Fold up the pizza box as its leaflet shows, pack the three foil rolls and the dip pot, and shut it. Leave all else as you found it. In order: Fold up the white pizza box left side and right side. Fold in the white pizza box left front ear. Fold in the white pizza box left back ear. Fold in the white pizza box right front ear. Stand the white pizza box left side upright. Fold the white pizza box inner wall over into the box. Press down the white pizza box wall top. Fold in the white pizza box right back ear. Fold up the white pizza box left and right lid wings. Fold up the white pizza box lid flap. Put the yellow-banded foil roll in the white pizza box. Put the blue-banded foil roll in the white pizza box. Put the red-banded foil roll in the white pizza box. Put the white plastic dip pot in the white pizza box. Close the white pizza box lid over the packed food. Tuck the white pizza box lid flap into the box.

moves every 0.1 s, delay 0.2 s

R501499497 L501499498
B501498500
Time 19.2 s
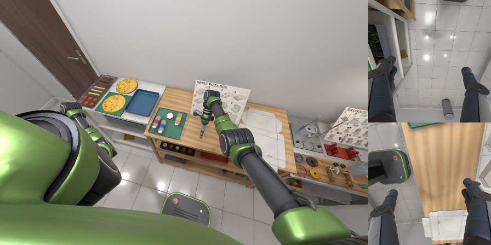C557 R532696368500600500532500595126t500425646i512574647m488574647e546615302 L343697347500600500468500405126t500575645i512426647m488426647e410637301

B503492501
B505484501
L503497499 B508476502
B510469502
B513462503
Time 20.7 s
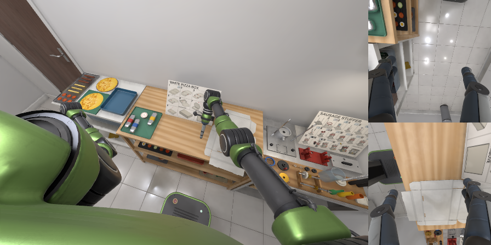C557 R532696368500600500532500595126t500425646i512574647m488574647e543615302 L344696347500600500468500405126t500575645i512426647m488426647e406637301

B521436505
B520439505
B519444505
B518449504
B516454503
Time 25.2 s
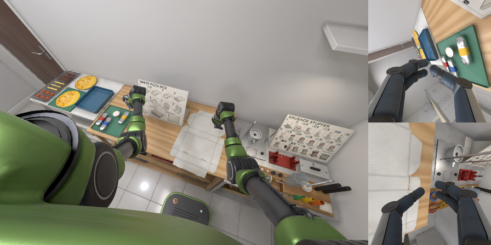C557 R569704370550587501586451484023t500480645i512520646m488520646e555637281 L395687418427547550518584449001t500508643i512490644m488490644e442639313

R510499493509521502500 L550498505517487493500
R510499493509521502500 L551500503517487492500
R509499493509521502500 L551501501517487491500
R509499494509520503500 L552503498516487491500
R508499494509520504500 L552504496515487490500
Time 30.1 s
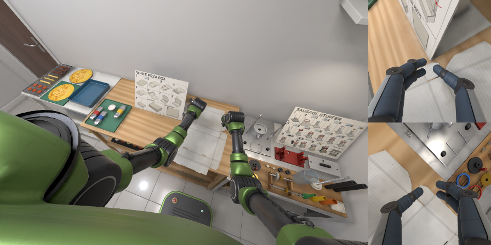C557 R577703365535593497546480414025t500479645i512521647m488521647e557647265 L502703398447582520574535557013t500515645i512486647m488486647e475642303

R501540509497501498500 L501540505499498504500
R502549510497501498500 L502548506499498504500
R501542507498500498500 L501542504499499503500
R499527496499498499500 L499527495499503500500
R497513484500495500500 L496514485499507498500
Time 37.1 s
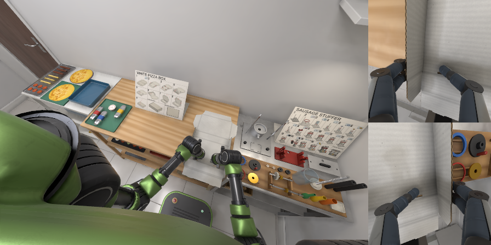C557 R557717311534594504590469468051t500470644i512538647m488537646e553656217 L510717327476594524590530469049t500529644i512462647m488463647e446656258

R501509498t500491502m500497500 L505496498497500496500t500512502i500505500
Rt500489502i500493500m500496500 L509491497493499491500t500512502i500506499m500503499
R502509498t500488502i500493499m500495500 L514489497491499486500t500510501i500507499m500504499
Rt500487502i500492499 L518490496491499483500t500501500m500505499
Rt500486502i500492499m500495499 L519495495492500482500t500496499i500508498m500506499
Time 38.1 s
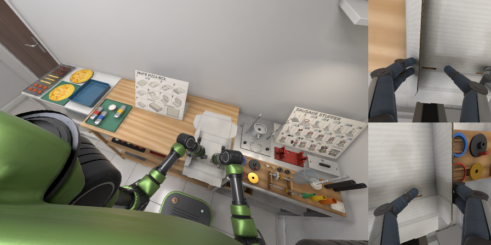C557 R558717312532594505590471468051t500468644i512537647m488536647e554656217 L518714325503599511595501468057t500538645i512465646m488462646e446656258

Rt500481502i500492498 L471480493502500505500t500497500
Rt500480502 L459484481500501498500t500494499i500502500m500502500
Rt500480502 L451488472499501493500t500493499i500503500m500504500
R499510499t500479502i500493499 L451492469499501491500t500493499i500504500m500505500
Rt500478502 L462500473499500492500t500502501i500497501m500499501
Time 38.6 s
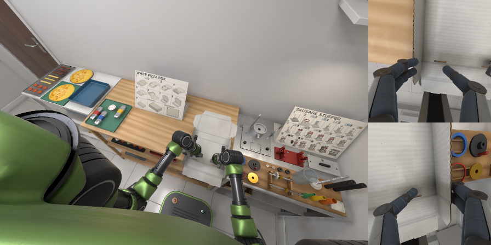C557 R557717311532595505590471468050t500467645i512535646m488534646e553656217 L507705324497599513594507468049t500534645i512470646m488467646e442656253

Rm500498500 L476509481499500494500
Rt500477501i500495499m500499500 L493527487t500504501
L504543491m500499500
Rt500477501i500496500 L511542492
Rt500476501m500500501 L516530493
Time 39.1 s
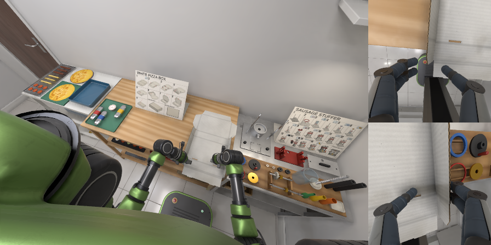C557 R558716312532595506590472468051t500466645i512534646m488533646e553656218 L494706314508599512594496467048t500533645i512468646m488468647e437652235

Rm500501500 L526515491
L538506488500500499500
Rt500475500i500496499 L545501493499501496500
L547498503498501492500
Rt500474500 L543498517497501492500
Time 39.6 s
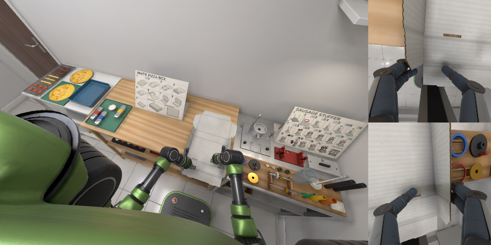C557 R558716312532595506590471468052t500466645i512535647m488535647e553656218 L502718310508599512594497467048t500533645i512467647m488468647e433652239

L536498529i500502500
L524499535499501497500
Rt500473500 L512499536i500502500
L502500532i500502500
Ri500496499m500501500 L497499527
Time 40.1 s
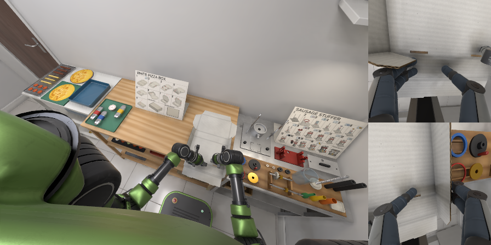C557 R558716312532595505590472468053t500465645i512535647m488535647e553656218 L519717316515598509593489466048t500533645i512467647m488468647e440655251

Rt500472500 L497482518
L500460510
Rt500472499 L501452506
L501458507
L499472516i500499500
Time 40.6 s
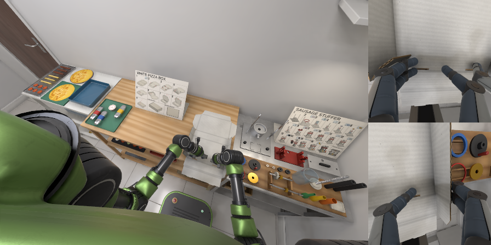C557 R557716312532595506590472468054t500464646i512535647m488536647e553656217 L520714325516598509593488466047t500533645i512469647m488468647e445656256

Rt500473499i500497499 L498484529500500501500
L495493545500499502500
L493498559500499503500
L492500567500499503500
L492501571501500503500
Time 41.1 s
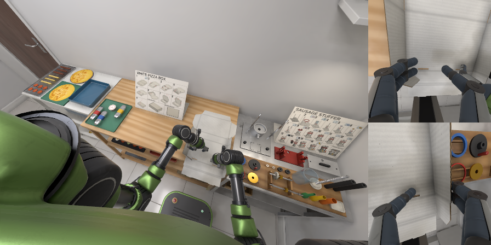C557 R558716312532595506590472468055t500463645i512535647m488536647e553656218 L520700334515598510593489466048t500533645i512468647m488468647e449657262

L492501571501500503500
L492501571502500503500
L492501569502499503500
L492501565501499503500
L494500548
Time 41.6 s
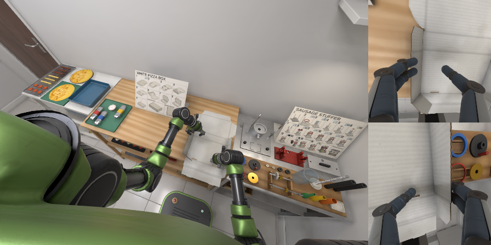C557 R557716312531595506590472468055t500463645i512535647m488536647e553656217 L517700362511599511594493466048t500533645i512468647m488468647e459653284

L496500527
L498500510501500501500
hold
hold
Rt500475499
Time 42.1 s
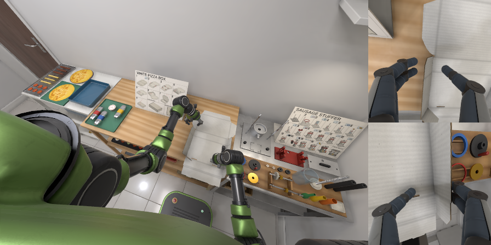C557 R557716312531595505591472468056t500463645i512536647m488536647e553656217 L515701379508599511594496467048t500533645i512468647m488468647e463648299

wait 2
Rt500475500 L499501501
L499502502
hold
Rt500476500i500496499
hold
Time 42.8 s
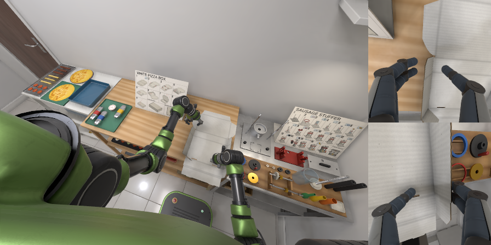C557 R557716312531595506590472468056t500463645i512536647m488536647e553656217 L515701380508599512594497467048t500533645i512468647m488468647e463648299

hold
L497501501
L495505503
L499522502
Rt500477500 L505539501
L510545499
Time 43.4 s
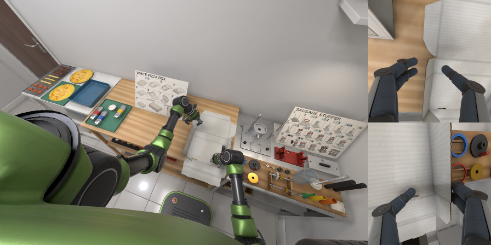C557 R557716312531595506591472468056t500463645i512535647m488536647e553656217 L514702381508599512594497467048t500533645i512468647m488468647e463647299

L514540497
L524527494
L534516490
Rt500478500 L537507486
L533502483
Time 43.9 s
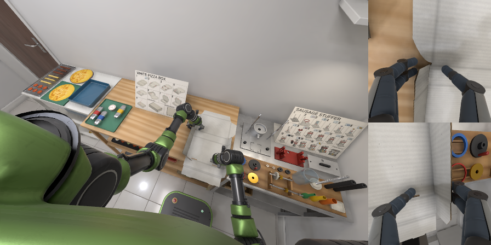C557 R557716312531595506591472468056t500463645i512536647m488536647e553656217 L520717379508599512594497467048t500533645i512468647m488468647e465646301

Rt500478501 L528500476
L523500468
L514501461
L504500458500500499500
Rt500478500 L491501460m500502500
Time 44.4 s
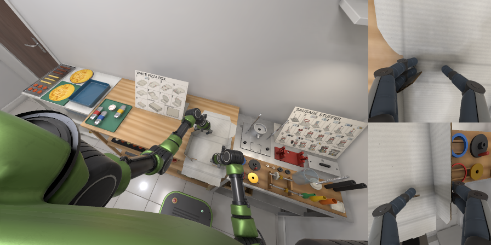C557 R557716312531595506591472468056t500463646i512536646m488536647e553656217 L533718370507599512594497467048t500533645i512468647m488467647e469647297

L481500465
L475500475
L473500485
L472501494
L473501498
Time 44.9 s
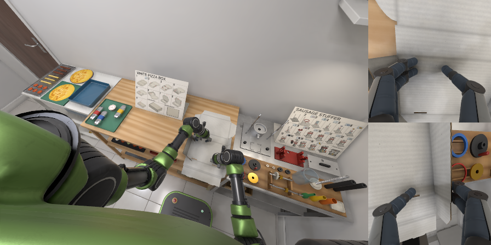C557 R557716312531595506591472468056t500463646i512536646m488536647e553656217 L528718355508599512594496467047t500533645i512468647m488469647e462653283

L480501500
Ri500495499 Lm500498499
Rt500479500 Lm500497500
L499498500t500502500i500497500m500493500
Ri500495500 L505481498m500492501
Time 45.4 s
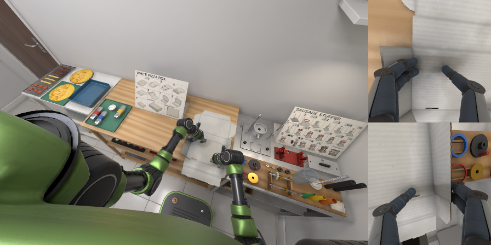C557 R557716312531595506591472468056t500463646i512536646m488536647e553656217 L520718354508599512594496467046t500533645i512468647m488472646e458654279

L511462496t500504500i500496500m500489501
L512453495m500488500
Rt500482500 L509457494501501502500t500504500i500497500m500488500
L499473493502502503500t500504500i500496500m500493500
Rt500483501 L489489492503503505500t500505500i500495500m500498500
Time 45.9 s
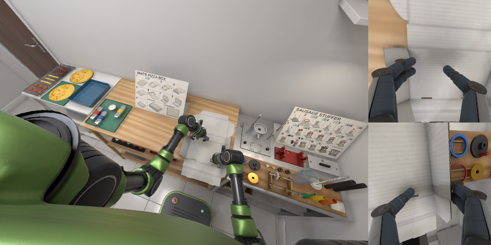C557 R557716312531595506591472468058t500461646i512535647m488536647e553656217 L523707353508599512594496467056t500537645i512465647m488462646e458655278

Rt500484501i500497499 L480501491504504506500t500505500i500495500
L477505490505505507500t500505500i500495500m500499500
Rt500485501 L477507491505505506500t500504500i500496500m500498500
Rt500485501 L479507492505504506500
Rt500486501 L485505495503503504500
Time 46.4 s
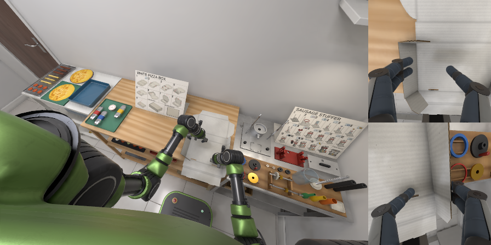C557 R557716312531595506591472468057t500461646i512535647m488536647e553656217 L518703349502598518592505462068t500543645i512458647m488458646e457655274

hold
Rt500487501i500497499
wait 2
Rt500488501 L498503500t500503500i500496500m500497500
L495505500500499500500t500504500m500496500
Rt500489501 L493507500t500506500i500494500m500494500
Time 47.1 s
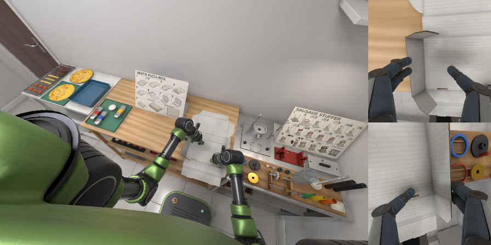C557 R557716312531595506591473468057t500461646i512536647m488536647e553656217 L513704348498598521591511459071t500545645i512457647m488457646e454656270

L493507501t500503500i500497500m500496500
L493507501500499501500t500505500i500494500m500494500
Rt500490501 L493507501i500496500m500496500
Rt500490502 L493507501500498500500t500506500i500494500m500494500
L494509500t500504500i500497500m500497500
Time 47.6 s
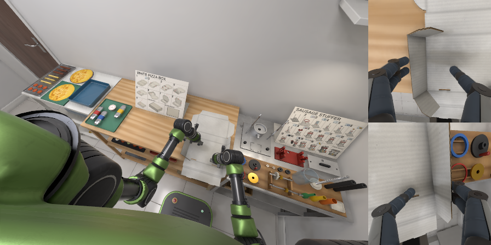C557 R557716312531595506591473468057t500462645i512536646m488536647e553656217 L511707348498598521591511460083t500550645i512451647m488451646e453656269

Ri500496499 L495518500t500504500i500496500m500496500
Rt500490501 L499528499500499501500t500503500
Rt500491501i500495499m500499500 L508528497
L516522495501499501500
L516516495502499501500m500499500
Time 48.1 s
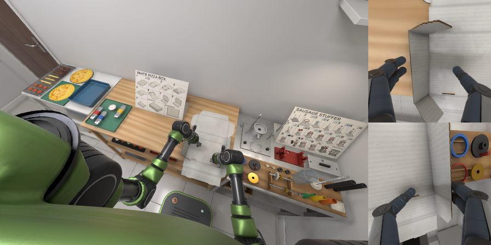C557 R557716312531595506591473468057t500462646i512536646m488536647e553656217 L508712348497598521592511462095t500557645i512445647m488445647e453656268

L510514497502500502500
Ri500495500 L505512500502505504500
R501510497498500498500t500492502 L504511504502511505500t500506500
R493502500498499504500 L505510506502516507500t500507500
R485493504498498511500 L505510507502518508500t500509500
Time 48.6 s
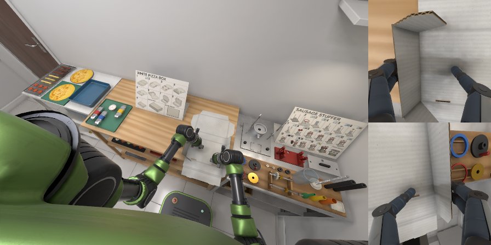C557 R558716313531595506591472468057t500462646i512536646m488536647e554656218 L514718347497597523591512461092t500552645i512443647m488444647e454656269

R479490506499497515500t500491501i500494499 L505509507503518508500t500511500
R478491508502498517500t500499499m500498500 L505509507504518508500t500512500
R479496507504498518500t500506499m500497500 L505509507504519508500t500513500
R483500506505499518500t500507499m500496500 L505509506504518509500t500514499
R496493502502500510500t500506499i500492499m500495500 L504510504t500514499i500501500
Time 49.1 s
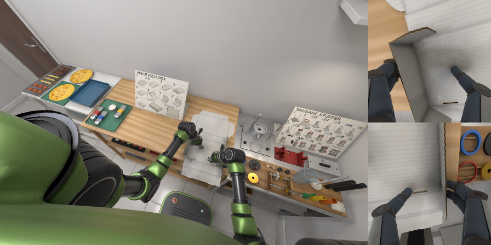C557 R551714313517598507594485470065t500455647i512537647m488538647e553656219 L515717349499597525578516440092t500552646i512443647m488444647e456655273

R510483497500500501500i500493499m500494499 L502511501503506506500t500514498
R516476493498500494500m500493499
R518477488497500492500i500497499m500497499 Lt500514498
R520481474499500496500t500504499i500497500m500498500 L500512498
R523485458502499502500t500503500i500501501m500500501 Li500502500
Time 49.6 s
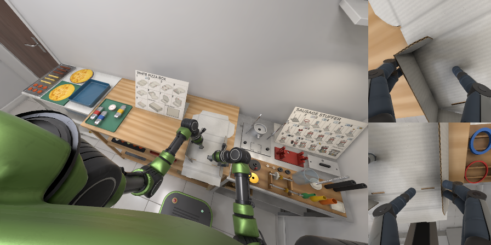C557 R550709314507599510595496470053t500463646i512533646m488535647e553656218 L517716351499596526567520428096t500556646i512442647m488444647e459655277

R523490448504499507500t500504499i500499500m500497500 Lt500514498
R521494448505499508500t500501500i500502500m500499500
R514502460504500507500i500501500
R506512474
R497530487501500502500 Lt500514497
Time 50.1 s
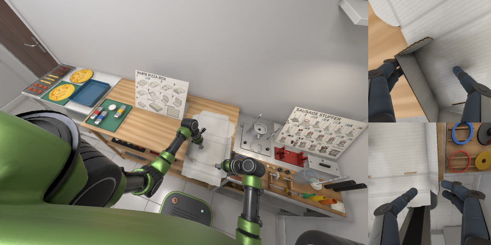C557 R559703298505599512596499471048t500467645i512531646m488532647e547654204 L517716352499596526566520428096t500557646i512443646m488444647e460655277

R491544495500500501500 Li500502500
R486541500 Lt500514497
R482528504 Lt500514497
R472513508
R462505514500500501500
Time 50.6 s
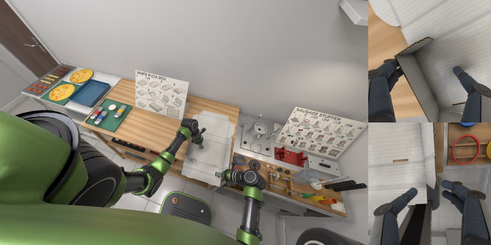C557 R558713291501599515596503471049t500466645i512532646m488532647e544652198 L517716352499596526566520428097t500557646i512443646m488444647e460655277

R460500523501499505500
R465498531503499508500
R477498539503499508500
R489499544502499506500 Lt500512498
R504499542
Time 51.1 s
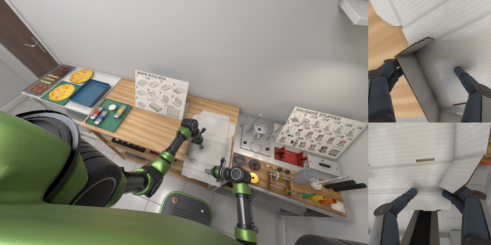C557 R543717298498599515596507471049t500466645i512533647m488532647e551653200 L517716352499596527567520428098t500559645i512444646m488444647e460655277

R514499535i500498500 Li500501501
R518500526
R517497518t500498500i500501500m500502500
R510479511 Lt500511498i500501500
R504460506t500497500i500504500m500503500 Lt500511499
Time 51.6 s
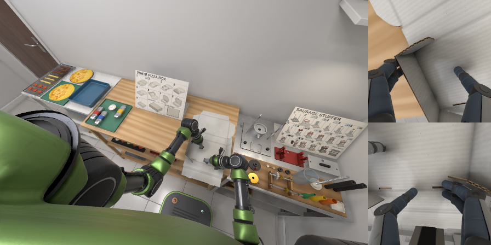C557 R543717312492598517595512472049t500466645i512532646m488532647e552656214 L517716351499596526566520428098t500559645i512443647m488444647e460655277

R500454501i500505500m500503500
R499461496t500497500i500506500m500504500
R500475489502499499500i500504500 Lt500511498
R501487482503498499500t500496500i500504500m500504500 Lt500510498
R501497469505498499500t500496500
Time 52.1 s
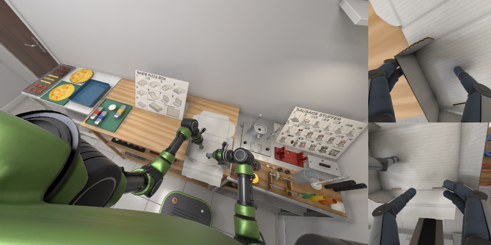C557 R545704316492598517595512472055t500463645i512536646m488536647e553656217 L517716351499596526566520428098t500559646i512443647m488444647e460655277

R501504458507497499500t500496500i500503500m500504500
R501507450509497498500t500496500i500504500m500504500
R501508447510496498500t500496500m500504500
R501509446510496498500t500495500i500505500m500505500
R502509447509496498500 Lt500510499
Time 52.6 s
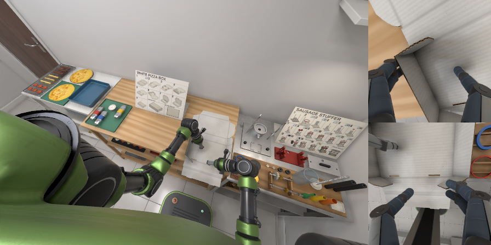C557 R545702303494597525596512476065t500458645i512541646m488541647e549653201 L517716351499596526566520428098t500559645i512443647m488444647e460655277

R502510447509496498500t500495500i500505500m500505500
R501509450509497498500 Lt500509499
R500506465
R500503482503499499500 Li500502500
hold
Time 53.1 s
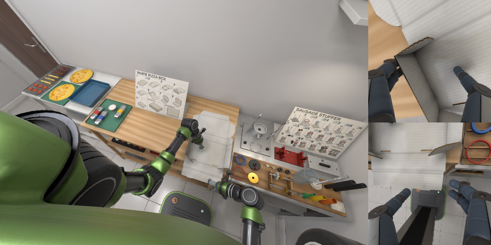C557 R546705281495592538598512484078t500452645i512547647m488547647e536641178 L517716352499596526567520428098t500558646i512443647m488444647e460655277

hold
Lt500509498
hold
hold
hold
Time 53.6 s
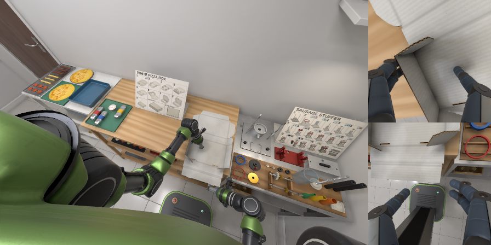C557 R545706277495591541598512485079t500451645i512548647m488547647e531638175 L517716352499596526567520428098t500558645i512443646m488444647e460655277

R502501502
R502502502 Lt500509499
Li500503500
hold
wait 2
R499500501 L498512498 B500499500
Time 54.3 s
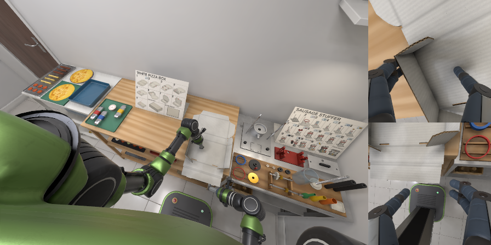C557 R546706277495591540598512485079t500451645i512548647m488547647e531638176 L517716352499596527567520428098t500558645i512443646m488444647e460655277

R497500501 L495512498t500508500 B501496500
R493500501 L492512498 B502493500
R491501501 L489512498 B502490500
R488501502 L487512499i500502501 B502488500
R486501502 L485512499 B503487499
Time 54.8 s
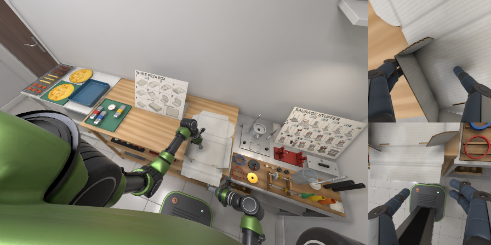C557 R544706277495591540598512485079t500451645i512548647m488547647e533638175 L516716352500596526566520428097t500558646i512443646m488444647e460655277

R485500502 L484512500 B503487499
R484500503 L484512500t500511499 B503487500
R485500503 L484512501t500511498 B503487500
R486500502 L485512500t500511498i500504500 B503489500
R489500502 L488512500t500512498 B502492500
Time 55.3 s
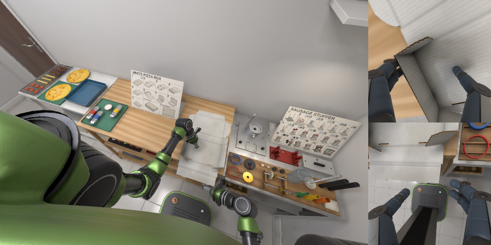C557 R537706278495591540598512485079t500451645i512548647m488547647e545638170 L509716352499596526566520428096t500556646i512443647m488444647e456655276

L492512499t500512498 B501495500
R496500502 L495512499
R498500501
hold
hold
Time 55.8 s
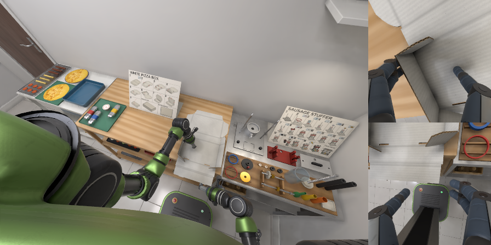C557 R533706278495591540598512485079t500451645i512548647m488547647e554638170 L505716353499596526566520428097t500557646i512444647m488444647e455655274

hold
Li500501501
hold
hold
L501500501500500500500t500509499
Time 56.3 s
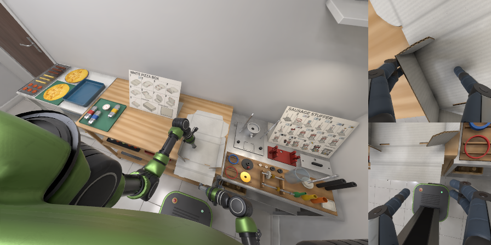C557 R533706278495591540598512485079t500451645i512548647m488547647e555638169 L505716353499596527567520428098t500559645i512444647m488444647e455655274

R501506501501500501500t500497500i500503500m500503500 Li500501500
R501520501503499502500 Lt500506499i500499500
R500533501505499504500t500495500i500505500m500505500 L500499500t500492501i500502500m500503500
R499542500506498505500m500504500 Lt500482502i500507500m500509501
R499545500506498505500t500495500i500506500m500506500 Lt500475502i500513501m500514501
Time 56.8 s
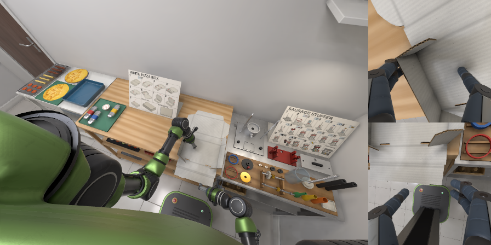C557 R533710278494591542598514486084t500449645i512550647m488550647e553638169 L505716353500597525567519428106t500566644i512444647m488444647e455655273

R499547500506498505500i500504500m500504500 L499499499t500480501m500512501
R500544502507499505500t500496500i500505500m500505500 Lt500504499i500496499m500495499
R501536504507500504500t500497500i500503500m500503500 L500499500t500514499i500489498m500488499
R502526509509501503500t500495500i500505500m500505500 L500499500t500514499i500488498m500488499
R504517518513502502500i500503500m500503500 Li500494499
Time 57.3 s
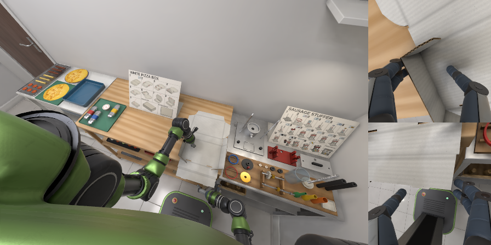C557 R533728279486586550597522490097t500443645i512556647m488556647e545641175 L505716353499596527567520428078t500547646i512451648m488452647e455655273

R505510522515503501500
R504504518
Li500501500
R500500503502501500500
hold
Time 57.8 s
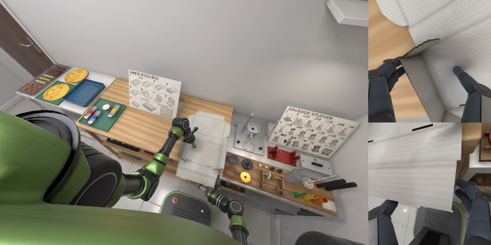C557 R534734286486576563596526491104t500439645i512560647m488560647e543645181 L505716353499596527567520428097t500557646i512443646m488444647e455655273

R500500499
hold
hold
hold
hold
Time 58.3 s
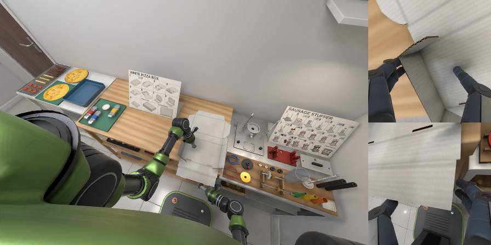C557 R534734286486575564596526490104t500439645i512560647m488560647e543645182 L505716353499596527567520428097t500557646i512443646m488444647e455655273

R499500499 L500499498
R498499498
hold
hold
R499500499 L499499499
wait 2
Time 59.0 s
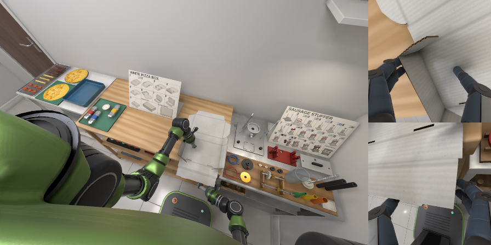C557 R534734286486575564596526490104t500439645i512560647m488560647e543645181 L505715352499596527567520428097t500557646i512443646m488444647e455655273

R504500499 L501500495499494499500
R508500498500499500500 L502501491499488498500
R511500497 L503502488498483497500
R511500497500499500500 L503502487498481497500
R507500497500499500500 L503502488499481497500
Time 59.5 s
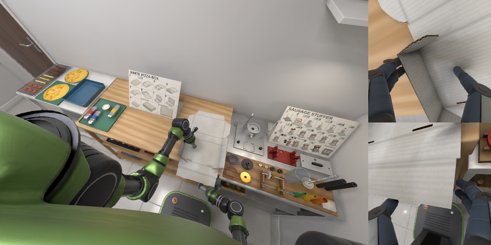C557 R535734286486575564596526491104t500439645i512560647m488560647e541645182 L505715351499597526571519432097t500557646i512443646m488444647e454656272

R504500498 L503503489499483498500
L502508492500488499500
L501511495501494501500
L502511500502504503500
L502510504503513505500t500503500i500500501
